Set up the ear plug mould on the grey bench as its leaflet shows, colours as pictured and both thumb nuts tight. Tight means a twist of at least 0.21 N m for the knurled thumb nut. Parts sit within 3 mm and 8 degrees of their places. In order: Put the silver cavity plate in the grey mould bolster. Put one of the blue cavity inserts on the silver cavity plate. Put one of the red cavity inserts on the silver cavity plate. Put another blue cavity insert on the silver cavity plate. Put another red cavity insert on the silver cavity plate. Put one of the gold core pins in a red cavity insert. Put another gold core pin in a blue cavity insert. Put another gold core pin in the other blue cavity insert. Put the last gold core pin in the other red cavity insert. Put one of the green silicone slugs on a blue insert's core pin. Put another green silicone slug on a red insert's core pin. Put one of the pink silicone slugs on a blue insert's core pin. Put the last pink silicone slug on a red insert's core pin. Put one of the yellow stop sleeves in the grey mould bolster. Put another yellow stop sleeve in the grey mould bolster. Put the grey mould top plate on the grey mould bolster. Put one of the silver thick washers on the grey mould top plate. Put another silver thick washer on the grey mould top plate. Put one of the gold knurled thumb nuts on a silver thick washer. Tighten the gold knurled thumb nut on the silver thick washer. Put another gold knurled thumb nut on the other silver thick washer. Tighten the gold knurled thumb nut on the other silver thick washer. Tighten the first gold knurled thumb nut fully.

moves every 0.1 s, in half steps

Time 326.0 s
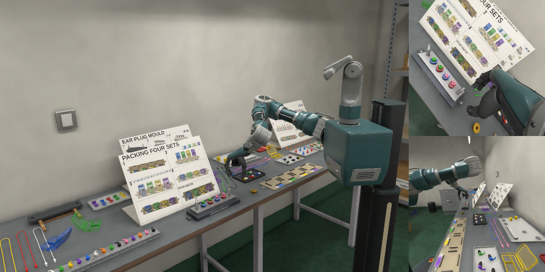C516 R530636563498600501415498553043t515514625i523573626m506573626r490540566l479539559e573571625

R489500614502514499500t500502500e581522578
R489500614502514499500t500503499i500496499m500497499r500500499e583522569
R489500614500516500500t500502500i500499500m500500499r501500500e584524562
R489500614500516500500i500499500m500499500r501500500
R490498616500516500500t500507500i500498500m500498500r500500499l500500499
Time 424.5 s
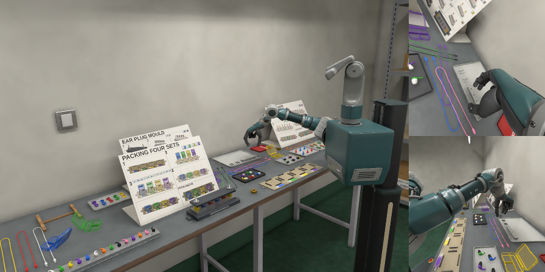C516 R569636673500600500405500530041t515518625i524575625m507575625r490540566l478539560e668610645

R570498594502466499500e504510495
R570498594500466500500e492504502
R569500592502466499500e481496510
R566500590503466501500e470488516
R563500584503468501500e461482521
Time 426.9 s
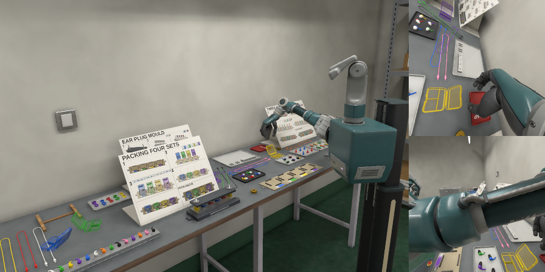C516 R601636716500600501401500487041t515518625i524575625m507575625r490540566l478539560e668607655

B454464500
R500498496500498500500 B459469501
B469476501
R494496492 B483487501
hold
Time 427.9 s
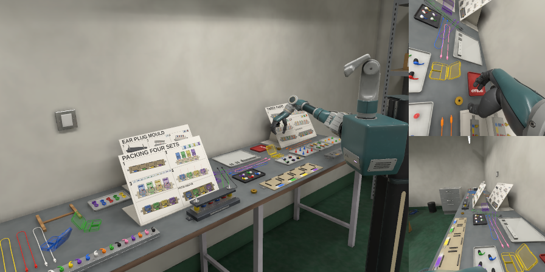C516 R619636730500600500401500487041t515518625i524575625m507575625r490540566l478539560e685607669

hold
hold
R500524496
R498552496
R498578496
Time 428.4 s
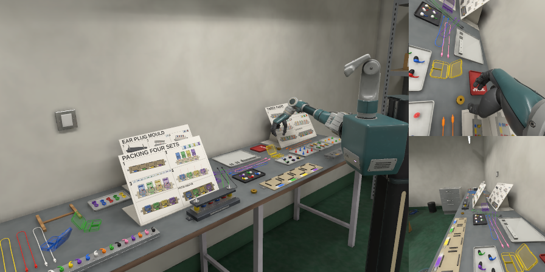C516 R619641730500600500401500486041t515518625i524575625m507575625r490540566l478539560e686608669

R498586496
R500578496500502500500
R500558496
R498530496
R501512497
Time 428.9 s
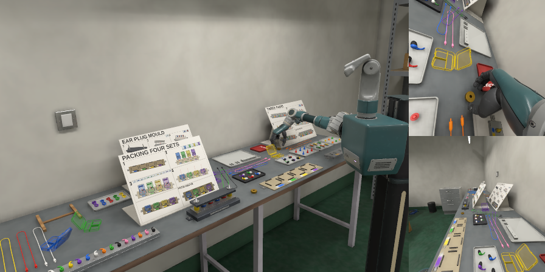C516 R619658730500600500401500487041t515518625i524575625m507575625r490540566l478539560e687613668

hold
R501498497
hold
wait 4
R498516496
R498534496
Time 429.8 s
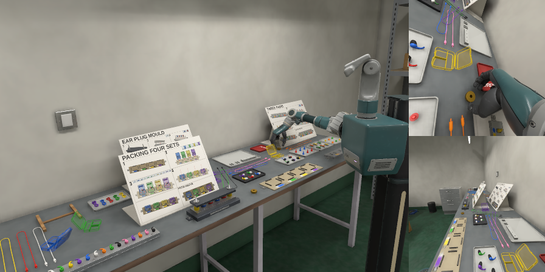C516 R619659730500600500401500487041t515518625i524575625m507575625r490540566l478539560e687613668

R498536496
R501526497
R500512496
hold
hold
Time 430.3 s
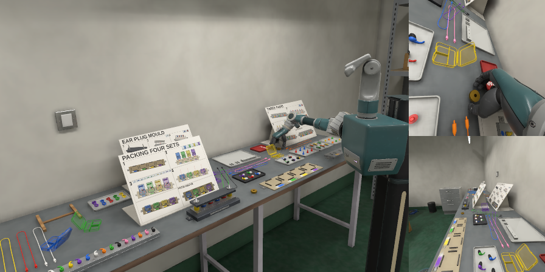C516 R619663730500600500401500487042t514518624i524575625m507575625r490540566l478539560e686614667

R502508499m500501500
hold
R504506498t501501500
R503500496
R503498496
R503498496m499500500
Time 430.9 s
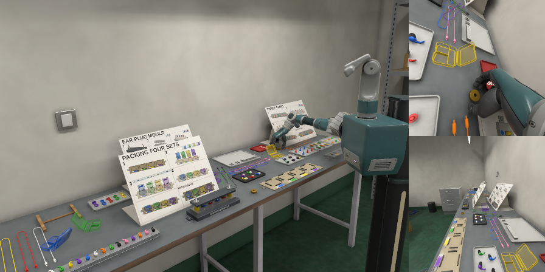C516 R619663730500600500401500487041t515519624i524575625m507576625r490540566l478539560e686614667

hold
hold
Rt501499500
Rt500502500i500498500m501497500
Rt500505500i500496500m501495500
Ri500496500m500495500
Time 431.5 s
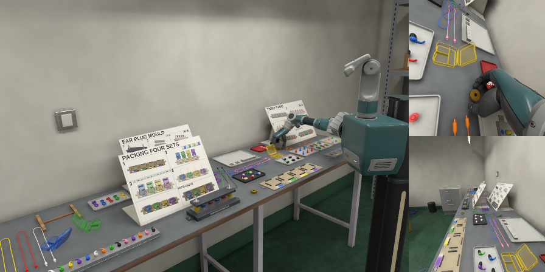C516 R619663730500600500401500487035t515522624i524572625m507572625r490540566l478539560e687615667

Rt500504500i500496500m500495500
Rt500504500i500496500m500495500
Rt500504500i500496500m500495500
Rt500504500i500496500m500495500
Rt500504500i500496500m500495500
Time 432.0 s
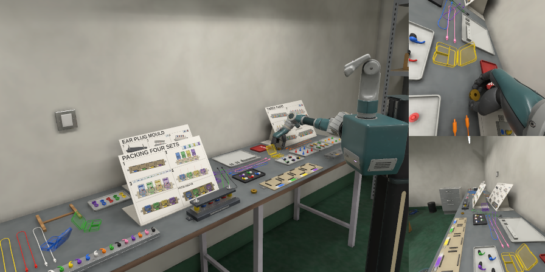C516 R619663730500600500401500487025t515526625i524566625m506566626r490540566l478539560e687615667

Rt500499500i500496500m500499500
Ri500496500
Rt500503499i499500500m500498499
Rt500511498i499499499m500495498r500500499l500500499
Rt501517496i499496498m500492497r500500497l501500497
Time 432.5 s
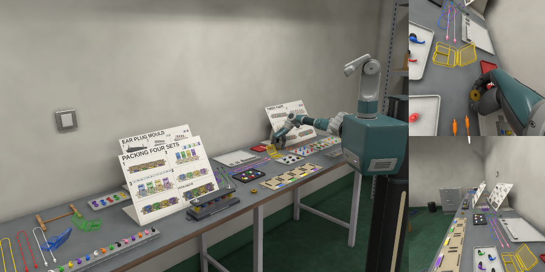C516 R619663730500600500401500487023t515527624i523565625m506565625r490540565l478539559e687615667

Rt501514497
R500496496i500494499r500500497l501501497
R500484496r500500497l501500498
R501468497t500513496m499492497l500500498
R501448497t501514496r500500497l500500498
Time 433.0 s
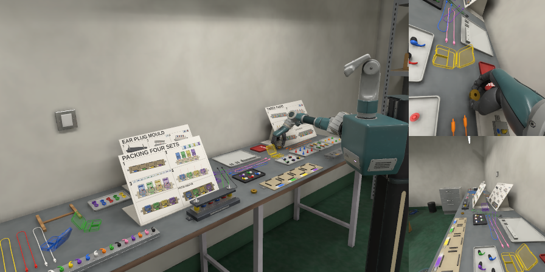C516 R619659730500600500401500487021t515528624i524564625m506565625r490540561l479540555e687614667

R501430497l500500498
R499410494500498500500m500491497r500501497l500501498e489480510
R494398485500492500500t501514496i499494498l500501498
R479412457500472500500t500515496r500501498l500501498
R462438427500450500500t501517495i499493498m499490496
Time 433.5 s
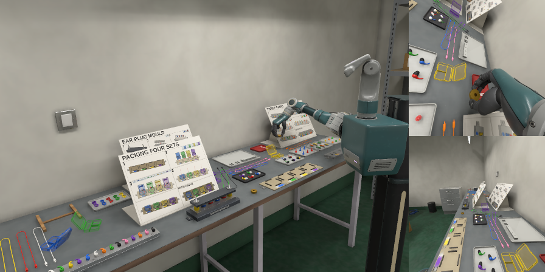C516 R617638724500600500403500475021t516528624i524564625m507564626r490541557l478541552e687609669

R451470406500436500500r499501499l500501499
R446490397500430500500
R446500393500428500500r499501499
R446500393500428500500
R446500393500428500500
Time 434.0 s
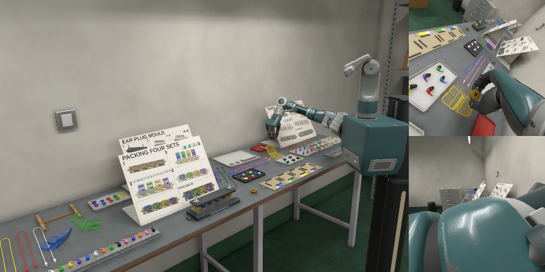C516 R603636699500600501435501424021t516528624i524564625m506564626r490542556l478542551e681606671

R446500393500428500500e447482514
R446502393500428500500
R446500393500428500500
R446502393499428498500
R446500393497428499500
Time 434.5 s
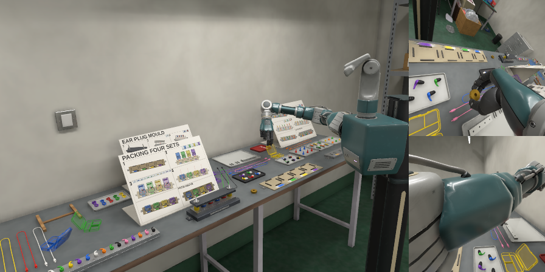C516 R590637672500600501493501400021t516528624i524564625m506564626r490542556l478542551e667598674

R446500393498428501500
R449498394498428501500
R447498395500428500500
R447500395500428500500
R447498395500430500500t500516495r500501499
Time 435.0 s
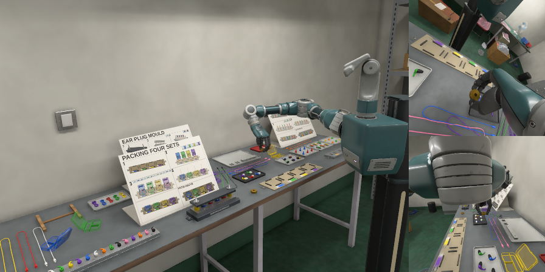C516 R576637645500600500553500415021t516528624i524564625m506564626r490542556l478542551e642585673

R449498394500430500500e387456460
R450498395501430502500e385458449
R450498395501428502500e387466440
R450498395500428500500e388472428
R447498395500430500500e388478416
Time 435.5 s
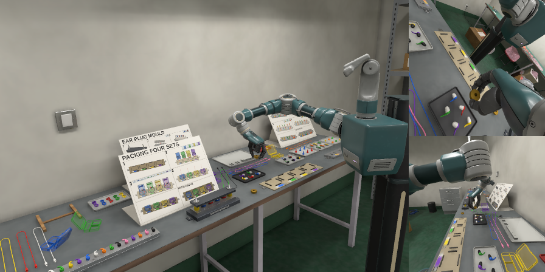C516 R563637619500600501593500463021t515528624i524564625m506564626r490543556l478542551e613576659

R449498398500432500500e400484412
R453498405500436500500e413490412
R462498423501448502500e433494424
R475498443501462502500e454498443
R489498470498480501500e477498469
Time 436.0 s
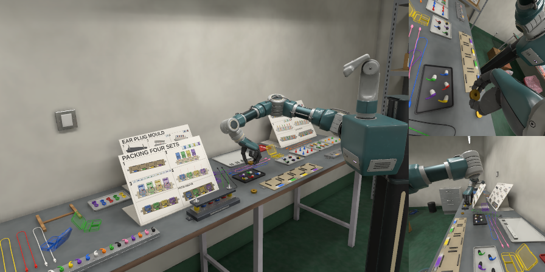C516 R553637599500600501600500509021t515528624i524564625m506564626r490543556l478542551e593573639

Re492500489
hold
R502498499501500502500
hold
hold
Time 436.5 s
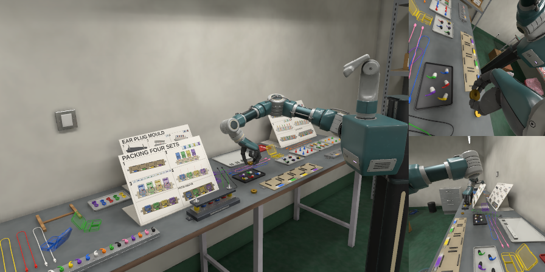C516 R552637599500600500600500510021t515528624i524564625m506564626r490543556l478542551e592572637

B501502499
B503507495
B506514490
B508522484
B511529480
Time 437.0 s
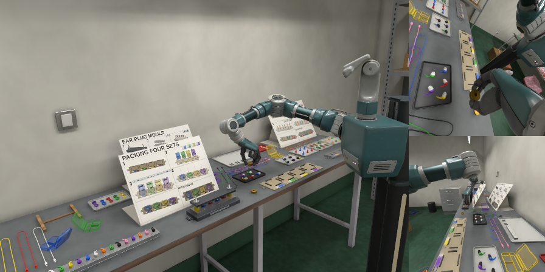C516 R552637596500600500600500506021t515528624i524564625m506564626r490543556l478542551e593572634

B514536474
B517542470
B520548465
B522554462
B524559458
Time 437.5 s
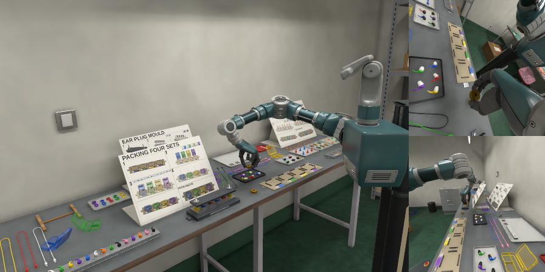C516 R548637587500600500600500495021t515528624i524564625m506564626r490543556l478542551e594572621

B526562455
B528565452
B529568450
B530570449
B530570449
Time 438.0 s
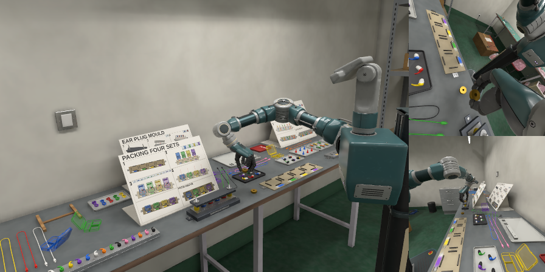C516 R542637575500600500597500478021t515528624i524564625m506564626r490543556l478542551e593572601

Rt499516496i498492498 B530570449
B530570449
B529569450
B528566451
B527563454
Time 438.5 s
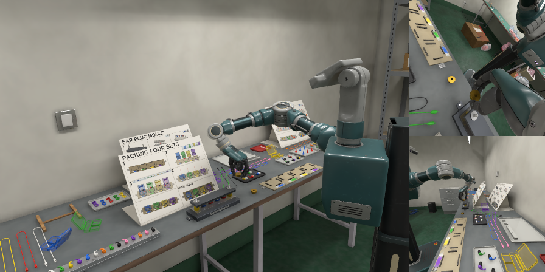C516 R533637563500600500592500461021t514527624i523563625m506564626r490543556l478542551e588573580

Rt502517496i499494498m500490496 B525559457
B523555460
B520550464
B518544468
B515538473
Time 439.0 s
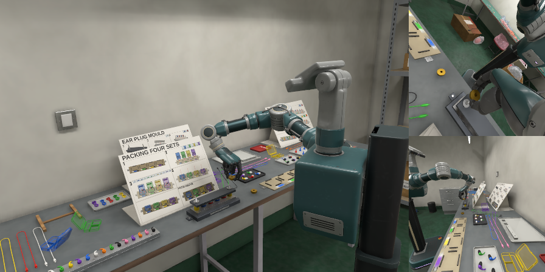C516 R525637556500600500586500449021t514528625i523563625m506564626r490543556l478542551e582572565

B512531477
B509524482
B506517488
B503509494
hold
